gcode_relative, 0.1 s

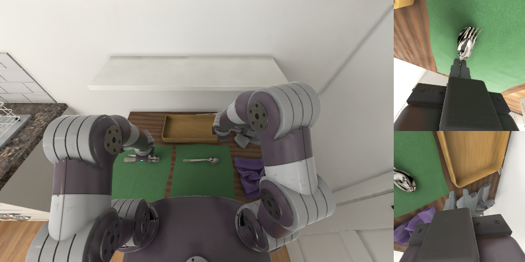R 454 -128 102, 41 -15 -90, 91 -1 41, 18. L 361 269 54, 22 32 -92, -97 1 -23, 5. Base. Head 0 52. Camera 17 1 696, 61 0 -79, 0 -100 0

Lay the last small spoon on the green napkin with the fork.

T2 G91 G1 X-0.6 Y0.1 Z-2.4 A0.0 B0.0 C0.0 S5.1
